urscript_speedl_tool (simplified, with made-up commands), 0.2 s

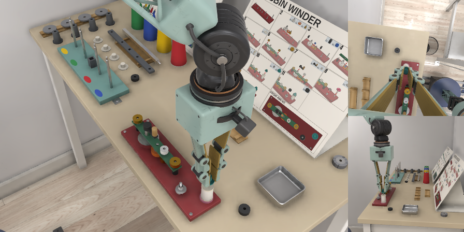R 67 672 495, 0 100 0, -83 0 -56, 14. Camera 1602, -1 71 70, 100 1 0

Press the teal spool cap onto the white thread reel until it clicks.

speedl(in_tool([0.001, 0.001, 0.014, 0.00, 0.00, 0.00]), a=5)
rq_move(244)
